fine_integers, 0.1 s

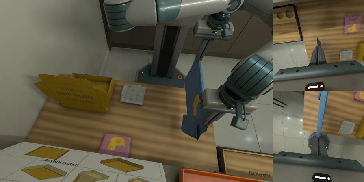R 445 82 315, -1 0 -100, 1 -100 0, 3. L 748 86 314, 0 0 -100, 1 -100 0, 4. Base. Camera 979 -135 835, -52 -6 -85, -13 99 1
44458,8249,31476,31396,120,-98,325,74778,8640,31358,-31375,-146,-11,364,0,0,0

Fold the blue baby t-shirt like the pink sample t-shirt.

44473,8238,31491,31393,119,-110,28,74826,8635,31329,-31372,-144,-18,23,-2,-2,-1
